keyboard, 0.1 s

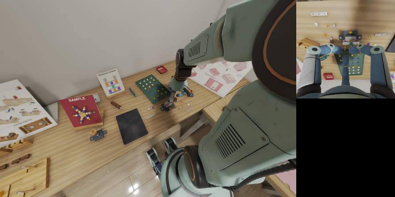R 157 481 354, 1 100 0, -100 1 5, 19, tips 0 -18 132, 15 9 133, -15 9 133. Base. Head -28 55. Camera 605, 0 82 57, 100 0 0

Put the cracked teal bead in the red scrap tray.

> a5 f5 q1
